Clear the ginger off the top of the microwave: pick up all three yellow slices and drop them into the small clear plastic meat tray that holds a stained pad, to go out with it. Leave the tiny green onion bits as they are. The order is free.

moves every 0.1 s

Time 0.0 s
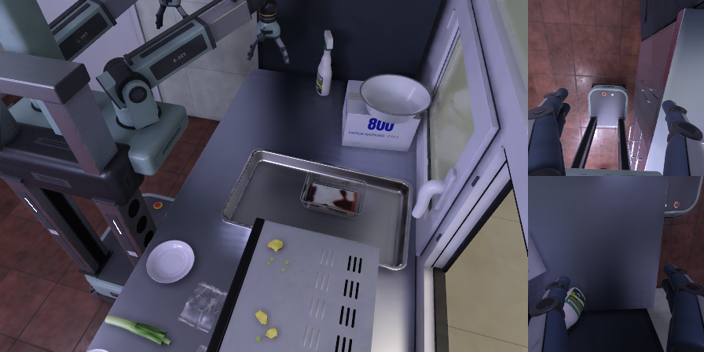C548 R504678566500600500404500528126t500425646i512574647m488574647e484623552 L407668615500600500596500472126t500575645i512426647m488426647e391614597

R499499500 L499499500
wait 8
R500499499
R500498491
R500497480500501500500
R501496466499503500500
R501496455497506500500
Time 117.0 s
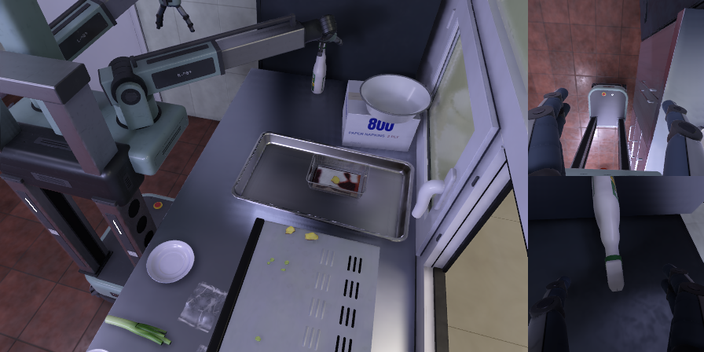C548 R560677598509561579402491518125t500428646i512570647m488570647e532641541 L407668615500600500596500472126t500575645i512426647m488426647e391614597

R494483469i500488500m500488500
R492480459t500510500i500489500m500489500
R490480448t500507500i500489500m500488500
R488481442499500501500t500506500i500489500m500488500
R487484438497502503500t500506499i500489500m500488500
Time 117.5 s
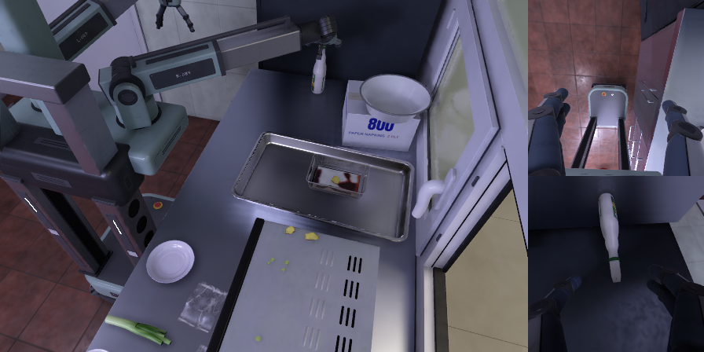C548 R557669577509562578402491518092t500442646i512551647m488550647e528635525 L407668614500600500596500472126t500575645i512426647m488426647e391614597

R487485436495503505500t500507499i500489497m500488495
R487488436492506509500t500508499i500489492m500488490
R487489437489508512500t500508500i500487487m500487485
R487491439487510514500t500509497i500489487m500495493
R488492439486511514500t500510494i500496494m500496494
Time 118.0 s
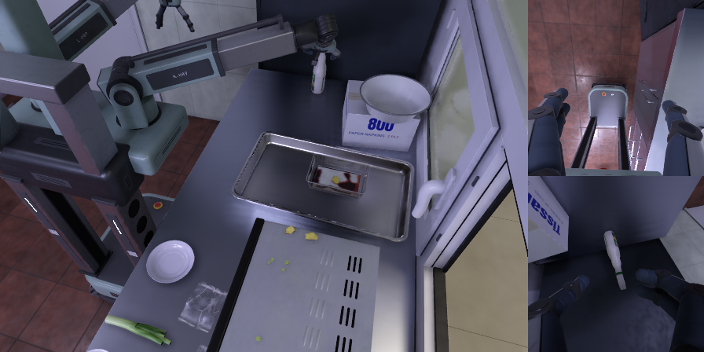C548 R551665549507573568407480531060t500455644i512532633m488533634e523626505 L407668614500600500596500472126t500575645i512426647m488426647e391614597

R488493440485512514500t500510490i500498496m500498497
R489494440485513513500t500511487
R489495440484513512500t500510495i500497498m500498500
R489496440485514512500t500499501i500500499m500500499
R489496439484514511500t500499498
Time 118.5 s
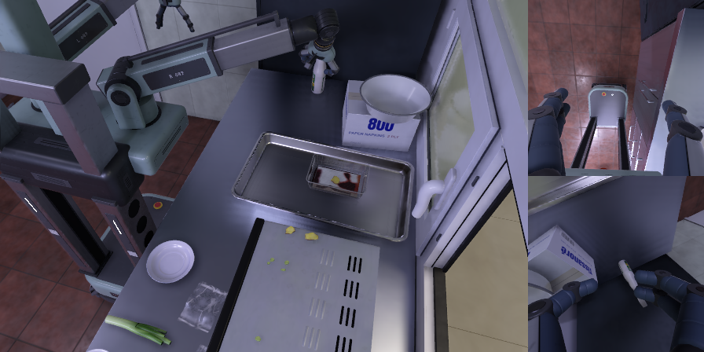C548 R547664521503587548421473554047t500466635i512531630m488530631e521617492 L407668614500600500596500472126t500575645i512426647m488426647e391614597

R490497439484514510500t500501498i500498500m500498499
R490497440484514509500t500507498i500494498m500494498
R490498440484515509500t500501497i500501500m500501500
R490498440484516508500t500499498i500502501
R490499440484516508500
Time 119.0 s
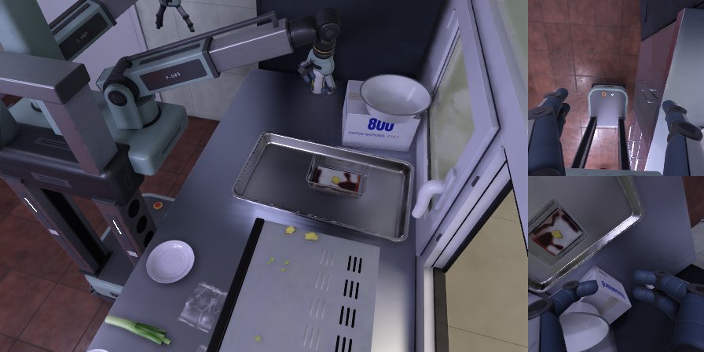C548 R542663493499597526439479577044t500468630i512530630m488530630e519612480 L407668614500600500596500472126t500575645i512426647m488426647e391614597

R490500439484516507500
R491500440484515506500
R491500440484516505500
R491501440483516504500
R491502440483516503500
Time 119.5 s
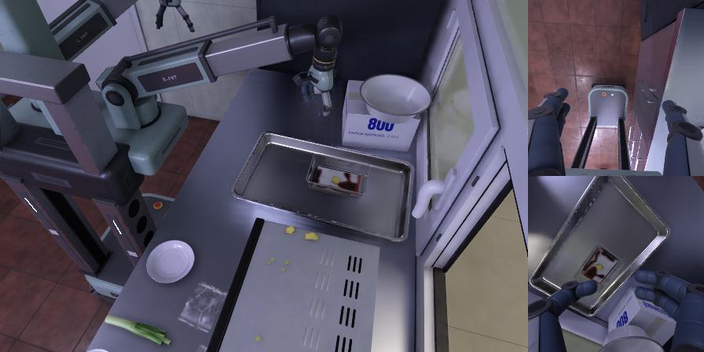C548 R539664465494600503462495592046t500468630i512530631m488531630e518611468 L407668614500600500596500472126t500575645i512426647m488426647e391614597

R492502439483516503500
R492502440483516502500
R492502439482516501500
R492503440482516500500
R493503440482515500500
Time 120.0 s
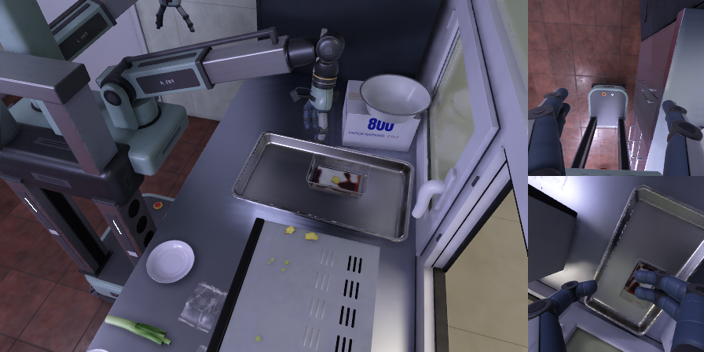C548 R535666437490597479486519597046t500468630i512530631m488531630e518613457 L407668614500600500596500472126t500575645i512426647m488426647e391614597

R493504440482515499500
R494505440482515498500
R493505439482515497500
R493505439482514496500
R493506439482514496500
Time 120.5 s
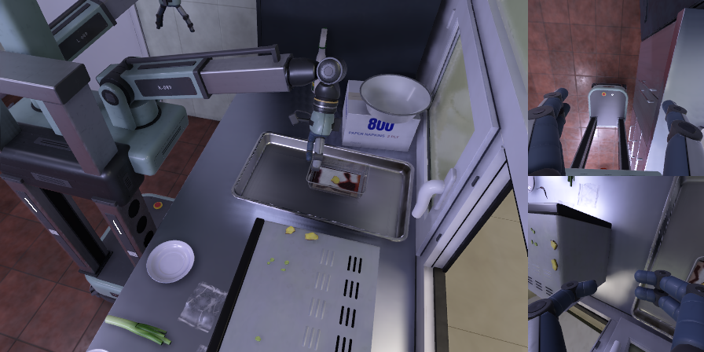C548 R533669409486589457508545589046t500468630i512530631m488531630e518619445 L407668614500600500596500472126t500575645i512426647m488426647e391614597

R494507439483513495500
R494508438486511496500
R494509437489508497500
R494510437493504498500
R494511439
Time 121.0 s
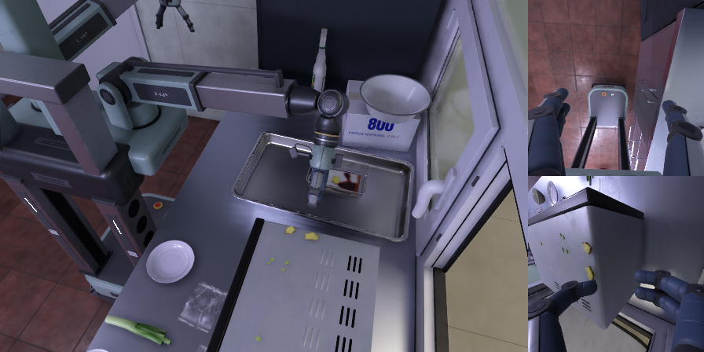C548 R531673381483581444522558578046t500468630i512530631m488531630e519627428 L407668614500600500596500472126t500575645i512426647m488426647e391614597

R493511447
R494510456
R495509469
R496507480
R497504490
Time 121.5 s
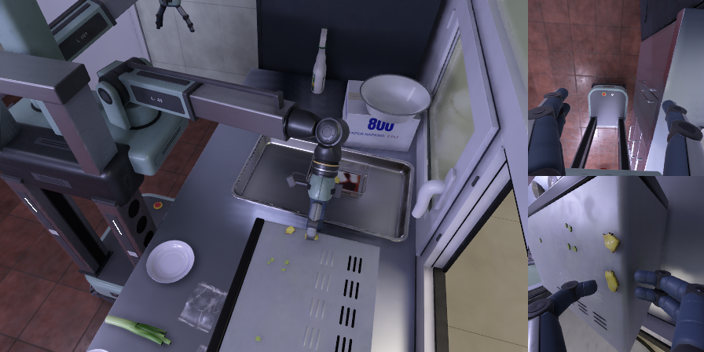C548 R529678364483581444522559578046t500468630i512530631m488531630e518631412 L407668614500600500596500472126t500575645i512426647m488426647e391614597

hold
hold
hold
R498503500
R498507500
R498508500
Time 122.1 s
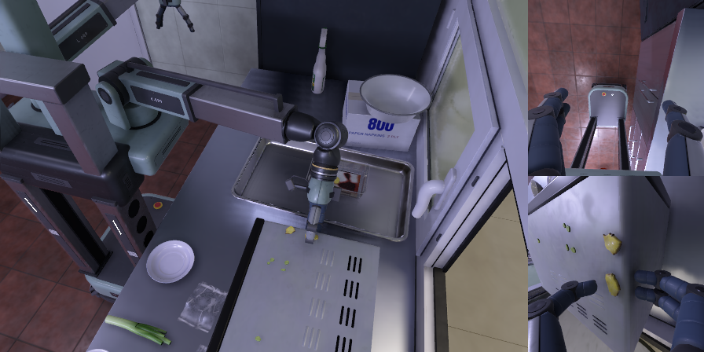C548 R528679363484581444522559578046t500468630i512530631m488531630e517633411 L407668614500600500596500472126t500575645i512426647m488426647e391614597

R499506500
R499503500
hold
hold
hold
R500498502t500510500i500488500m500488501
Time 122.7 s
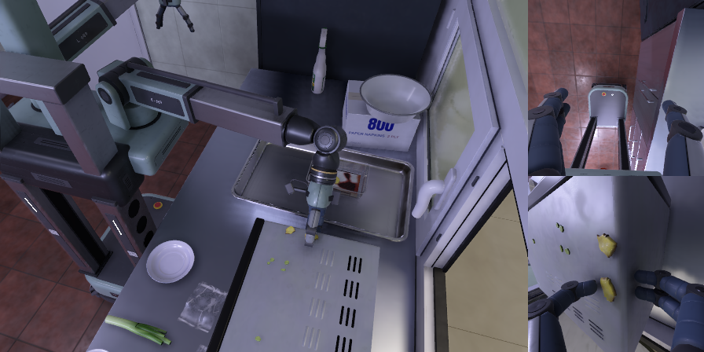C548 R528682363484581444522559578046t500468630i512530631m488531630e517635411 L407668614500600500596500472126t500575645i512426647m488426647e391614597

R500497503
R500497503t500506500i500495500m500492500
R499498501t500500499i500500498m500502498
R499498501t500500498m500502497
R499497502m500502499
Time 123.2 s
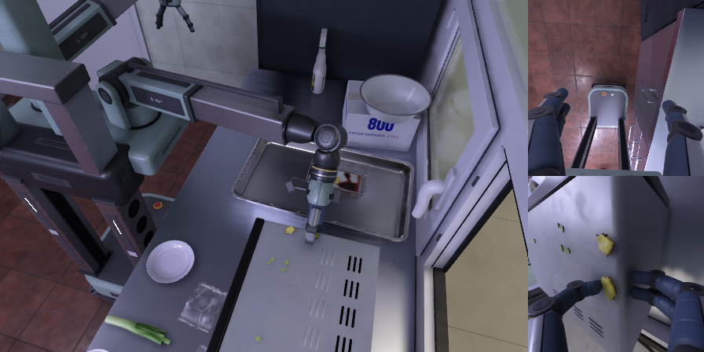C548 R528681364484581444522559578034t500474629i512525630m488526630e517634412 L407668614500600500596500472126t500575645i512426647m488426647e391614597

R500496504t500504499i500497499m500498500
Rt500504501i500496500m500496501
R500497503t500504501i500496501
Rt500500501i500496501m500496501
Rt500497500i500496500m500495500
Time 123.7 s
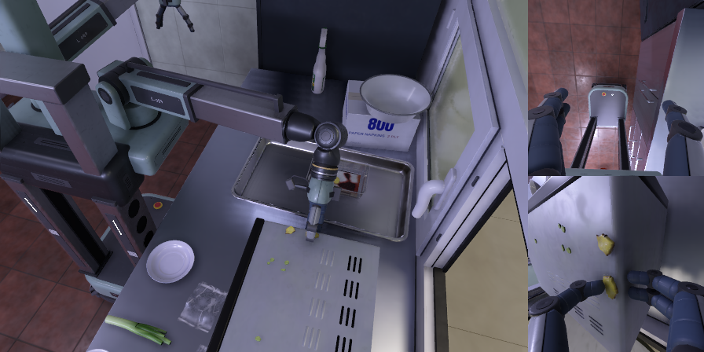C548 R529680365484581444522559578027t500477629i512521631m488522631e517633412 L407668614500600500596500472126t500575645i512426647m488426647e391614597

Rt500499499i500500499m500499499
Rt500502499i500499499m500499499
R499498501t500505499i500498499m500498499
R499498502499500500500
R500498502
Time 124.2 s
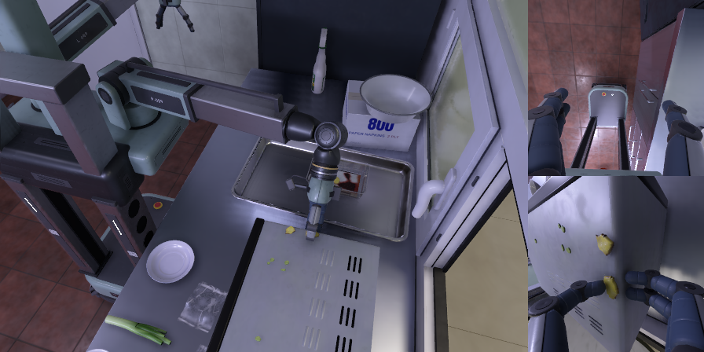C548 R529680365484581443522559578023t500479628i512519630m488519630e517633413 L407668614500600500596500472126t500575645i512426647m488426647e391614597

R500498502i500498500
R500498502m500499500
R500498503499500500500t500501500
Rt500501500i500499500m500499500
R499498502i500499500m500499500
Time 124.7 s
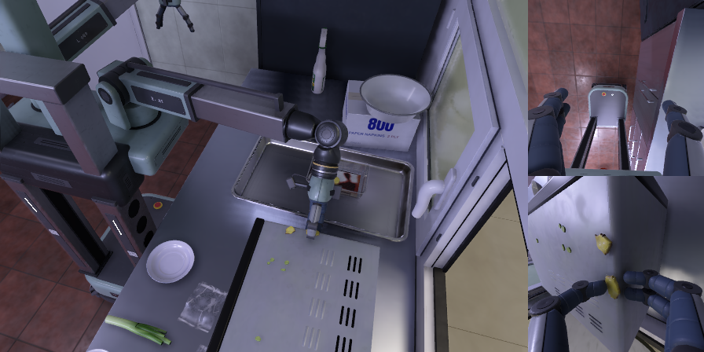C548 R529680366483580442522560577020t500480628i512517630m488518630e518634414 L407668614500600500596500472126t500575645i512426647m488426647e391614597

Rt500501501i500501501m500501501
R499498501m500501501
Rt500500502
Rt500500501
hold
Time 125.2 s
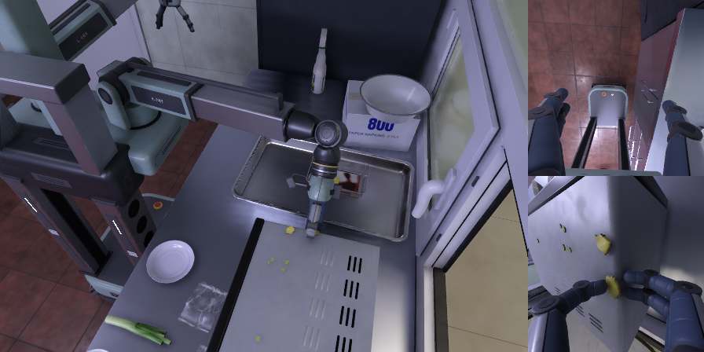C548 R529680366483580442522560577020t500481630i512518631m488518630e517634414 L407668614500600500596500472126t500575645i512426647m488426647e391614597

R500498501499500500500t500501500i500499500m500499500
R500498502496500501500t500503499
R500498502494500502500
R500499503493500502500i500499500m500499500
R500498502493500502500
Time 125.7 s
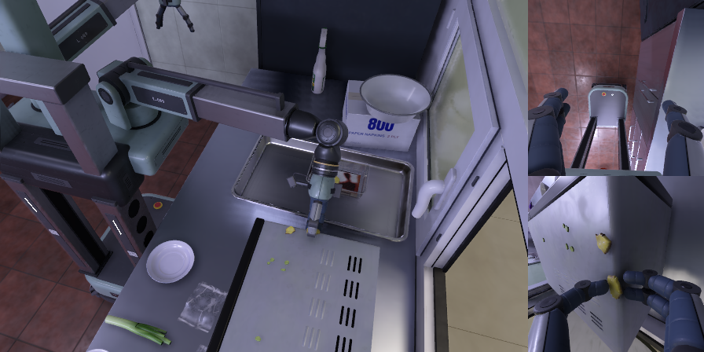C548 R529680366482576438521565573017t500483629i512517630m488517630e518635416 L407668614500600500596500472126t500575645i512426647m488426647e391614597

R500498502493500502500i500499499
R500498503494500502500m500499499
R500499502496500501500i500499500
Rt500501500i500499500m500499500
hold
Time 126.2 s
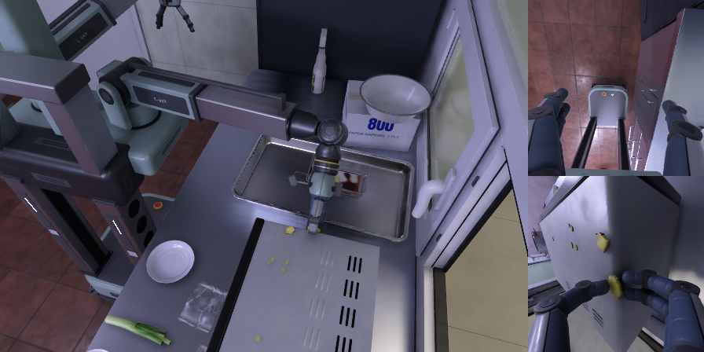C548 R530679366480571432520570568015t500483629i512516630m488516630e519638420 L407668614500600500596500472126t500575645i512426647m488426647e391614597

R499498501m500499500
Ri500499500
R499498501499500500500t500501500m500499500
R499499502495500501500t500501499
R500499503490500503500i500499500m500499500
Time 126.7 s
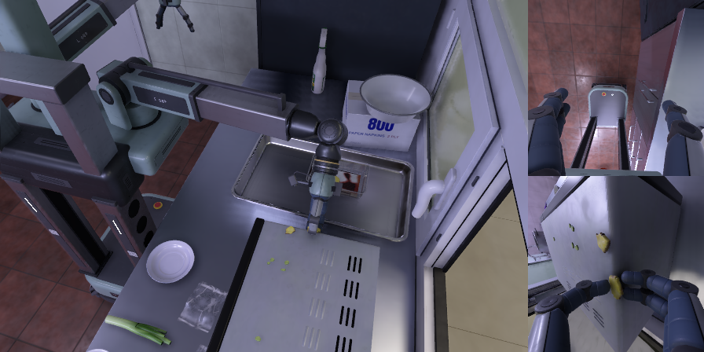C548 R529679366480570431519572567013t500484629i512515630m488515630e519639421 L407668614500600500596500472126t500575645i512426647m488426647e391614597

R500499504487500504500t500501500
R500498503487500504500t500501500
hold
R499498501496500501500t500501500m500499500
hold
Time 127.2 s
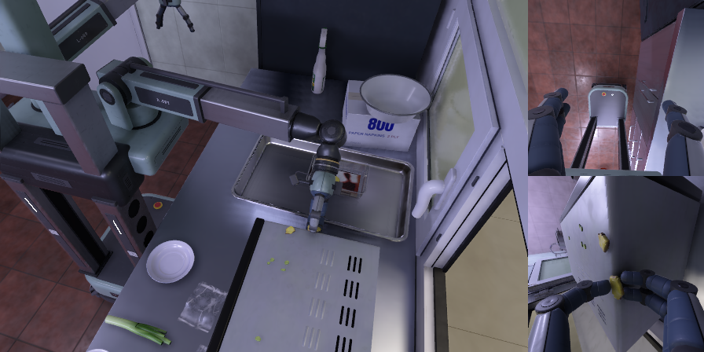C548 R530679367477558422516582556012t500485629i512514630m488514630e521645426 L407668614500600500596500472126t500575645i512426647m488426647e391614597

Ri500499500
Rt500501500
R499498501499500500500m500499500
R500498501498500500500i500499500
R500498502496500501500t500502499m500499500
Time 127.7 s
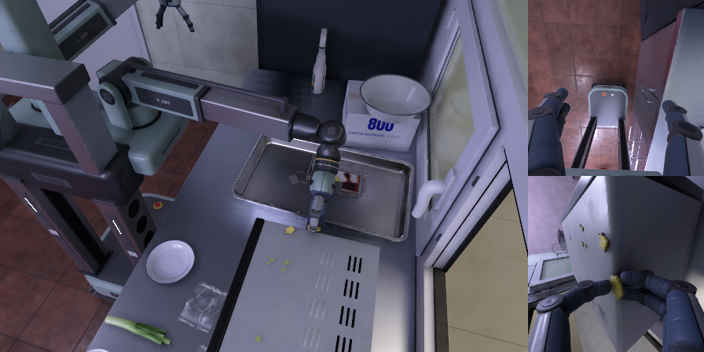C548 R530679367477557421516582555010t500486629i512513630m488513630e521645426 L407668614500600500596500472126t500575645i512426647m488426647e391614597

R500497502495500502500i500499500m500499500
R500497502495500502500i500499500
R499497501495500501500i500499500m500499500
R499498501t500503502i500496501m500496501
R499498501498500500500
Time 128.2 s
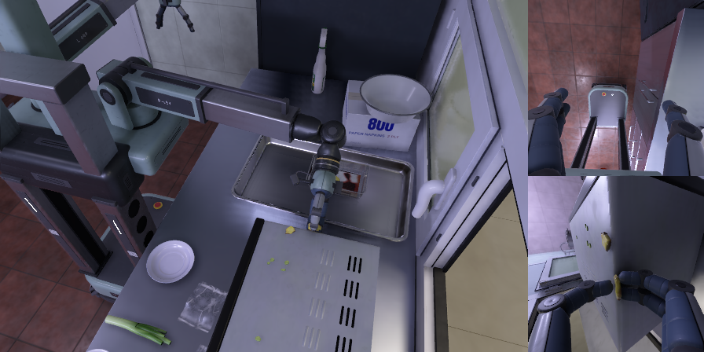C548 R530678367476551417514586549006t500488628i512511630m488511630e521647428 L407668614500600500596500472126t500575645i512426647m488426647e391614597

Rt500504501i500496501m500496501
Rt500499500i500495500m500495500
Rt500500499i500499499m500499499
R500497505t500502498i500499498m500499498
R502496511i500500499
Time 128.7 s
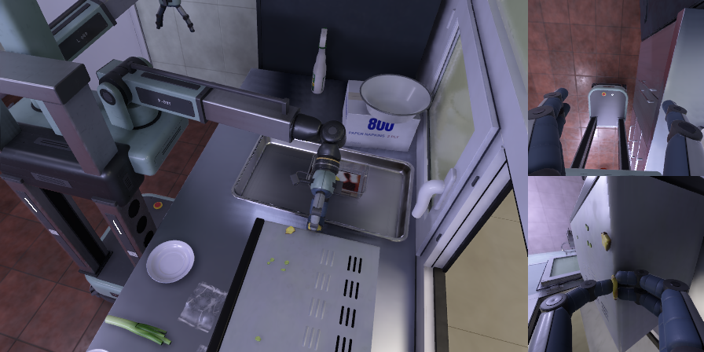C548 R530678368476550417514586548001t500489629i512508630m488508630e521648429 L407668614500600500596500472126t500575645i512426647m488426647e391614597

R505495520t500504498i500499499m500499499
R508494528501500500500t500503499
R511494537504500499500m500498500
R514494544508500497500
R517494552513500495500
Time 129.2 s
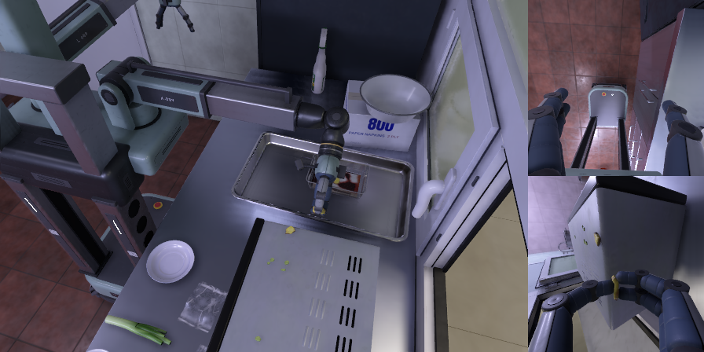C548 R534676380477554419515584552000t500491629i512508630m488508631e524644439 L407668614500600500596500472126t500575645i512426647m488426647e391614597

R519495557518500493500
R521498560520499493500
R522501560521499493500
R522505560522499493500
R522507560522500492500
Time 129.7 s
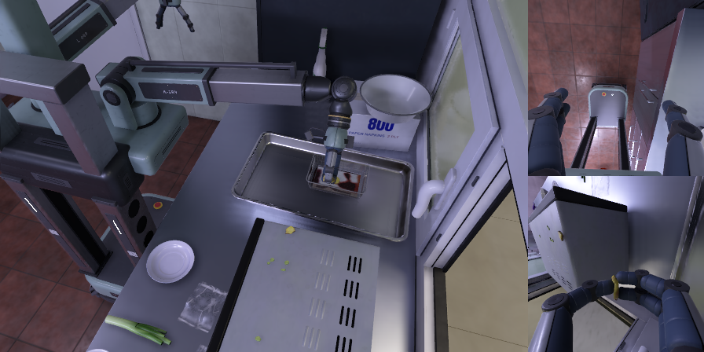C548 R544677407485577438522564574000t500491629i512508630m488508631e529633451 L407668614500600500596500472126t500575645i512426647m488426647e391614597

R522511559522500492500
R522515558522499492500
R522519556522499492500
R521523554522499492500
R521528551522500492500
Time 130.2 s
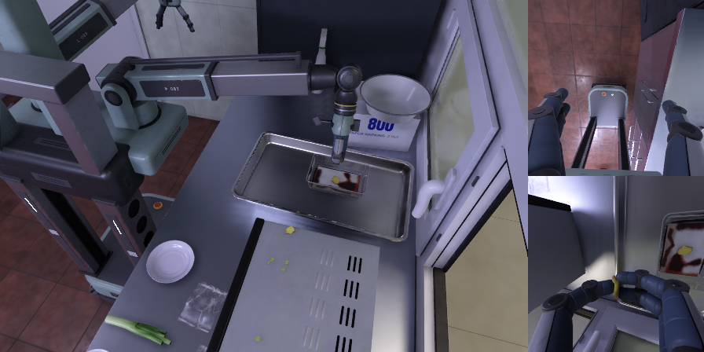C548 R554685433495594467527533590000t500491629i512508630m488508631e533631458 L407668614500600500596500472126t500575645i512426647m488426647e391614597

R520533549522500492500
R519539545522499492500
R517544541521499493500
R515549535518499494500
R514553530513500495500
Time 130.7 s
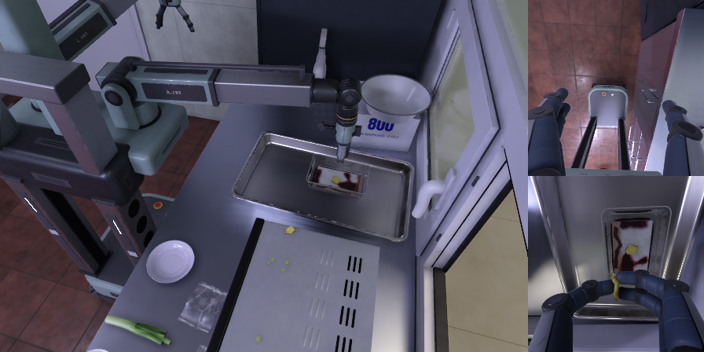C548 R562701451505600495528503596000t500491629i512508630m488508631e535644459 L407668614500600500596500472126t500575645i512426647m488426647e391614597

R511553524
R508550518503500498500
R505543511
R503536507t500501499m500498498
R502527504
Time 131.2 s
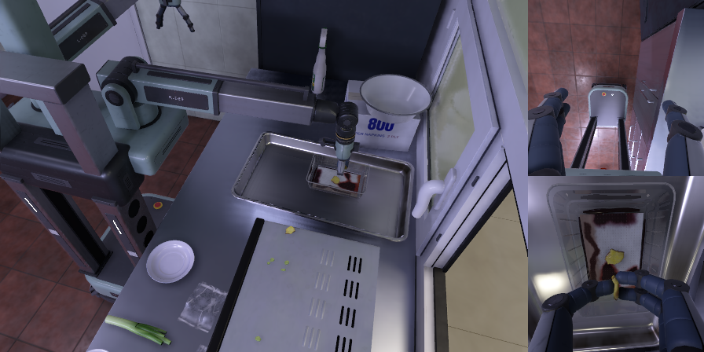C548 R567724460508600504528494596000t500491629i512508630m488508631e537662462 L407668614500600500596500472126t500575645i512426647m488426647e391614597

R501519502
R500511501
hold
hold
hold
Ri500499500m500499500
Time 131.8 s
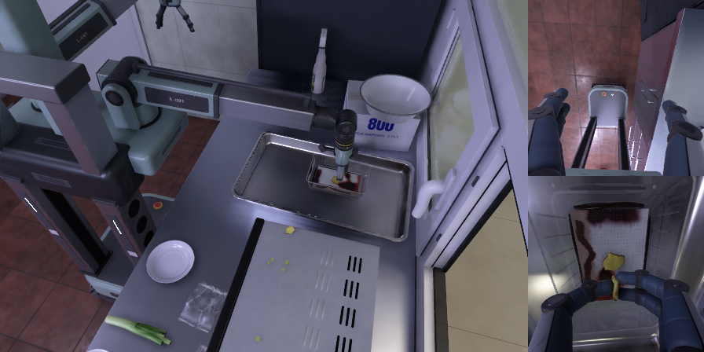C548 R568731461509600504528493596000t500490629i512508630m488508630e537667463 L407668614500600500596500472126t500575645i512426647m488426647e391614597

Rt500501500
Rt500499500i500501500m500501500
Rt500497500i500503500m500503500
Rt500495500i500505500m500505500
Rt500486500i500514500m500514500
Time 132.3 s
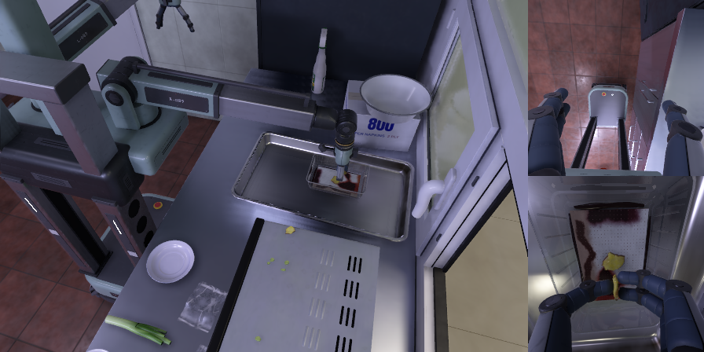C548 R567731461509600504528493596006t500488629i512511630m488510630e537667463 L407668614500600500596500472126t500575645i512426647m488426647e391614597

Rt500483501i500516500m500517500
Ri500514500
Rm500508500
hold
hold
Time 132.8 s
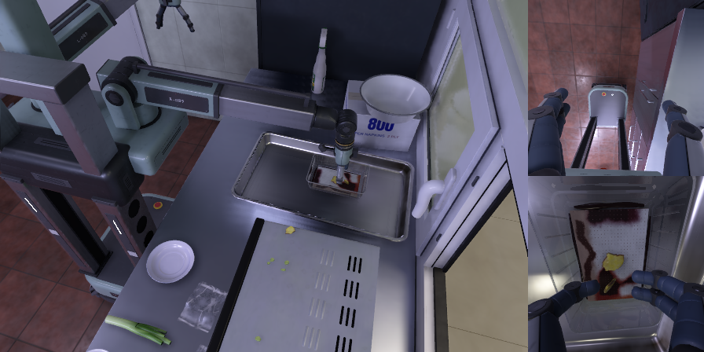C548 R568731461509600504528493596039t500471630i512528630m488527630e537667463 L407668614500600500596500472126t500575645i512426647m488426647e391614597

Rt500500499
hold
hold
hold
hold
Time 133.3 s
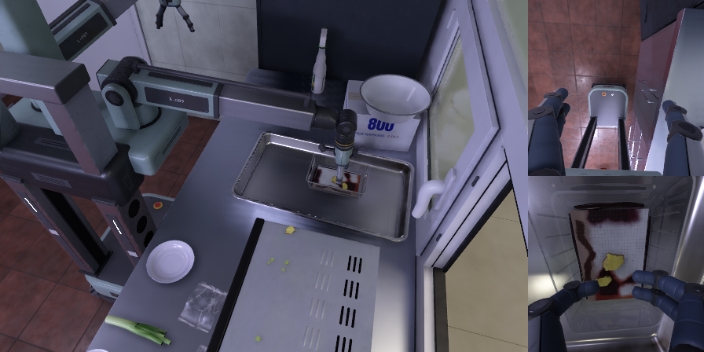C548 R568731461509600504528493596040t500471629i512528630m488528630e537667463 L407668614500600500596500472126t500575645i512426647m488426647e391614597

hold
hold
hold
hold
hold
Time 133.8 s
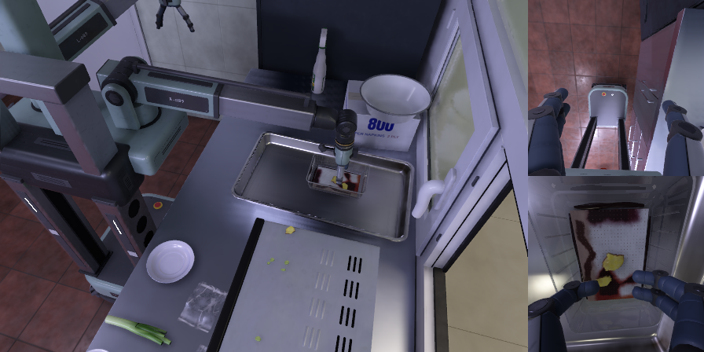C548 R568731461509600504528493596040t500471629i512528630m488528630e537667463 L407668614500600500596500472126t500575645i512426647m488426647e391614597

hold
hold
R498489500t500497500i500504500m500504500
R497478499
R495465497i500503500
R493457494
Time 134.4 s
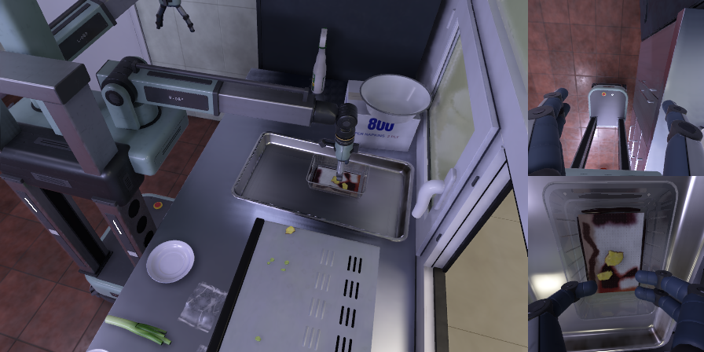C548 R567723460509600504528493596046t500468629i512531631m488531630e537662462 L407668614500600500596500472126t500575645i512426647m488426647e391614597

R490448489
R487443484
R483442478498500501500
R480444474496500502500
R477449469491500504500
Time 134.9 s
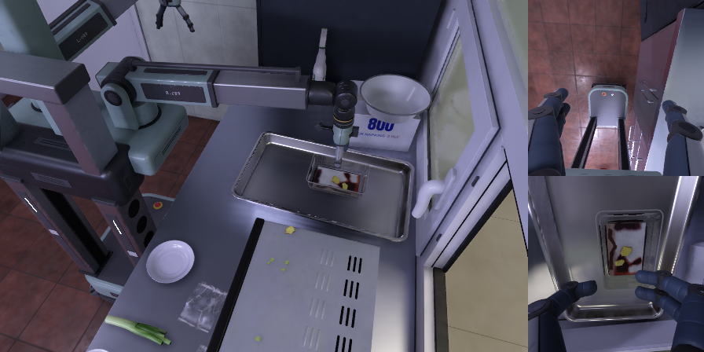C548 R560699451508600501528497596046t500468629i512532631m488532630e532642457 L407668614500600500596500472126t500575645i512426647m488426647e391614597

R475452465488500505500
R473457461485501506500
R472461458484501506500
R470467455484501507500
R470471453484500507500
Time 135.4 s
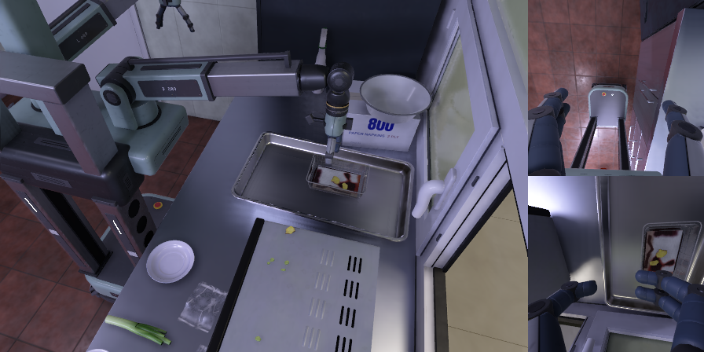C548 R548682432499598479528520594047t500468629i512532631m488532630e525627452 L407668614500600500596500472126t500575645i512426647m488426647e391614597

R469475451484500507500
R469479449483501506500
R469483448483501506500
R469487447483501506500
R469491446484500507500
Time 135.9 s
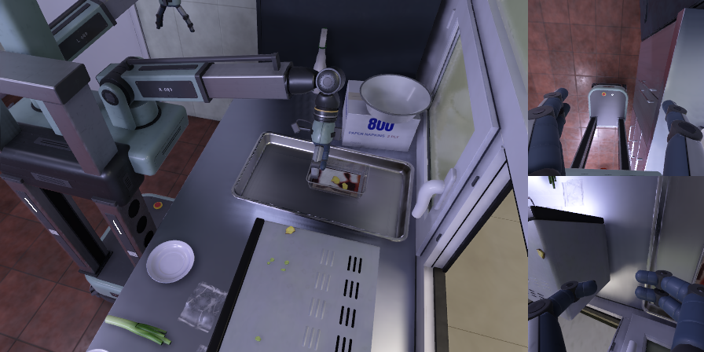C548 R534674408490589456526545585047t500468629i512532631m488532630e518624444 L407668614500600500596500472126t500575645i512426647m488426647e391614597

R470494446484500507500
R471498445484501506500
R472502444485501506500
R473506445488500504500
R476508447493500503500
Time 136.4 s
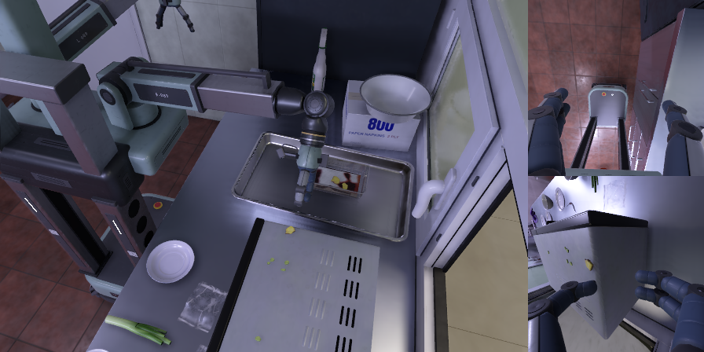C548 R522675383482577439522564574047t500468629i512532631m488532630e511631433 L407668614500600500596500472126t500575645i512426647m488426647e391614597

R479510454496500501500
R484510461
R489508472
R493506481
R496503490
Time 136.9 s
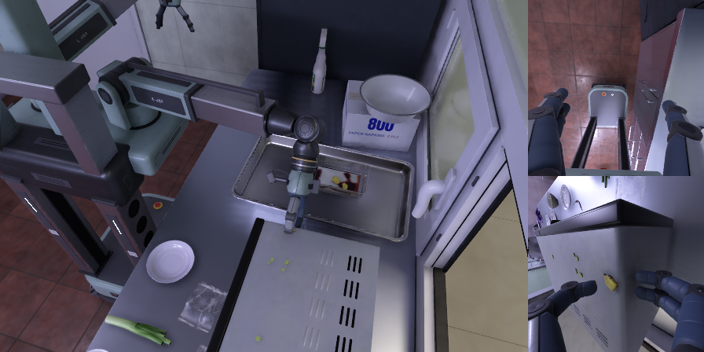C548 R517679368482575437521566572047t500468629i512532631m488532630e506635420 L407668614500600500596500472126t500575645i512426647m488426647e391614597

hold
hold
hold
R499501501
R499504501
R499505500
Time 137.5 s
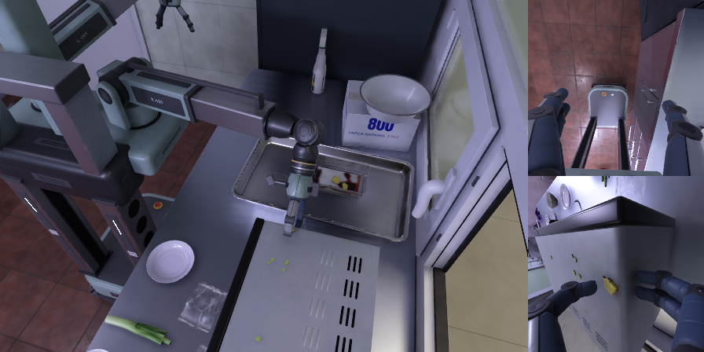C548 R516681367482575437521566572047t500468629i512532631m488532630e506637419 L407668614500600500596500472126t500575645i512426647m488426647e391614597

R499504500
hold
hold
R499499501
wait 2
Rt500513500i500488500m500488500
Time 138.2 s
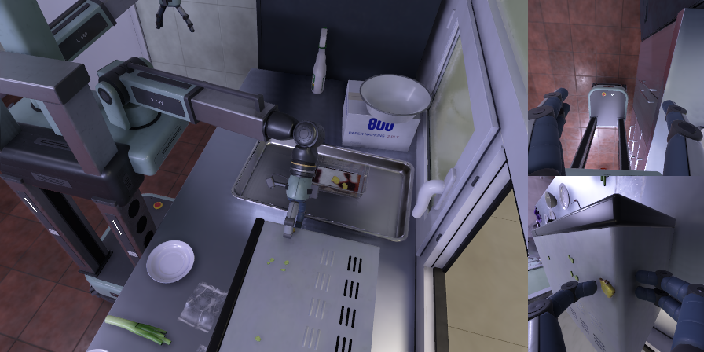C548 R516682367482575437521566572047t500468629i512532631m488532630e506638419 L407668614500600500596500472126t500575645i512426647m488426647e391614597

hold
Ri500489500m500489500
Rt500499499i500501499m500501499
R498501499t500499498i500501498m500502498
hold
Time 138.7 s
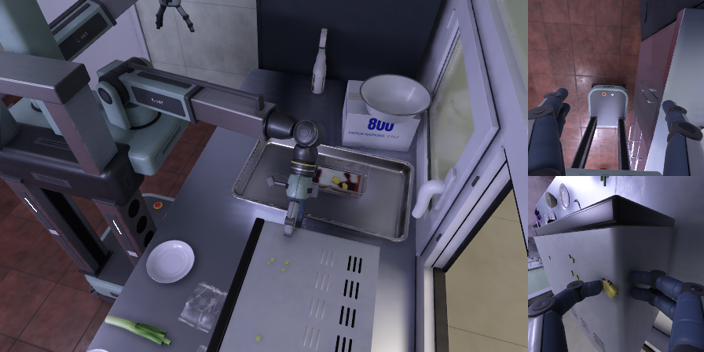C548 R516681368482575437521566572034t500474628i512526630m488526630e506638419 L407668614500600500596500472126t500575645i512426647m488426647e391614597

R499499501t500503499i500497499m500498499
R500498502t500503500i500497500m500497500
R500497503
R500497503
R500497504t500502500
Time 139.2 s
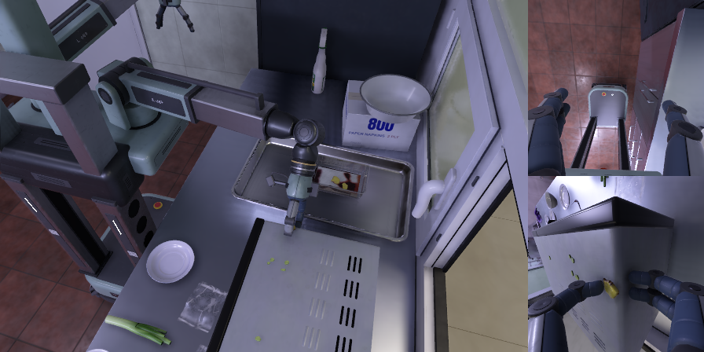C548 R516681368482575437521566572030t500476628i512523630m488523630e506637420 L407668614500600500596500472126t500575645i512426647m488426647e391614597

R500496504t500502500i500499500m500499500
R500496504i500499500
R500495503t500502500i500498500m500498500
R500496503t500499501i500500501m500500501
R500497502t500503501i500496501m500496501
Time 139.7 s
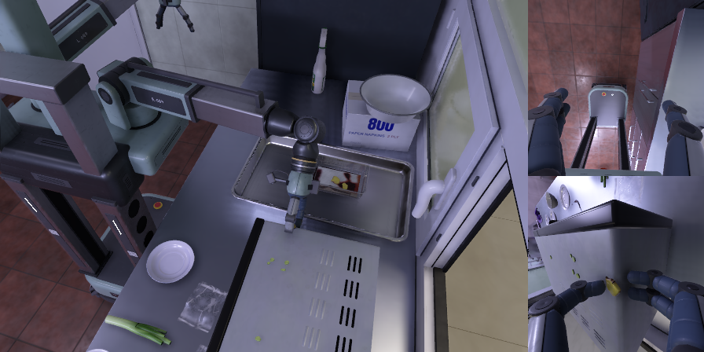C548 R517680369482575437521566572027t500478629i512522630m488522630e506637421 L407668614500600500596500472126t500575645i512426647m488426647e391614597

Rt500499501i500500501m500500501
Rt500502499i500498499m500498499
Rm500499499
R500499500t500502499i500498499
Rt500501501i500498501m500499501
R500498501t500503501i500496501m500496501
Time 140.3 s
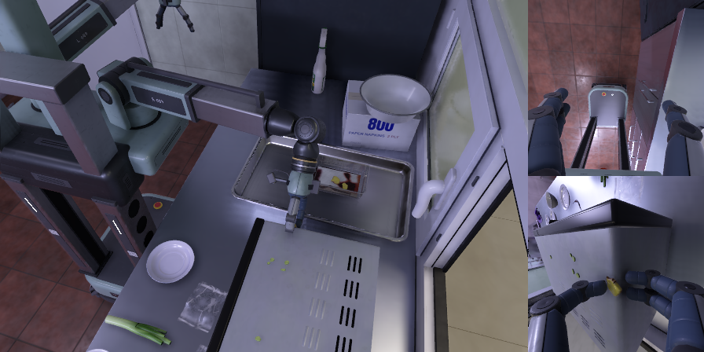C548 R517680369482575437521566572022t500480628i512519630m488520630e506637421 L407668614500600500596500472126t500575645i512426647m488426647e391614597

Rt500503501i500496501
R500497502t500499500i500500499m500501500
R500497502t500500499i500500499m500500499
R500497502i500500499
Rt500502499i500498499m500498499
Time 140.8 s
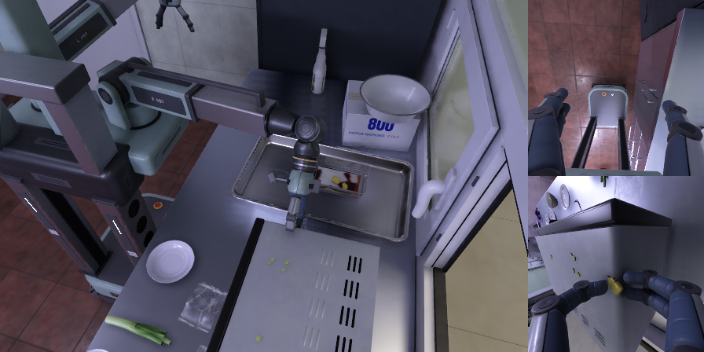C548 R517680370482575437521566572019t500482629i512517630m488518630e507636421 L407668614500600500596500472126t500575645i512426647m488426647e391614597

Rt500502501i500498501m500498501
Rt500500501i500500501m500500501
Rt500502500i500499500m500499500
hold
Rt500502499i500498499m500498499
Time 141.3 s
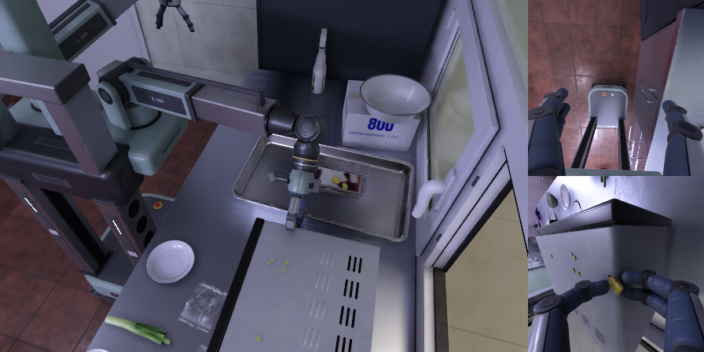C548 R517679370482575437521566572015t500484629i512515630m488516630e507636421 L407668614500600500596500472126t500575645i512426647m488426647e391614597

R499498501499500500500t500502499
R499498502497500501500
R499499503494500502500t500502500i500499500m500498500
R499499503492500502500i500499500
R500499502493500502500i500498500
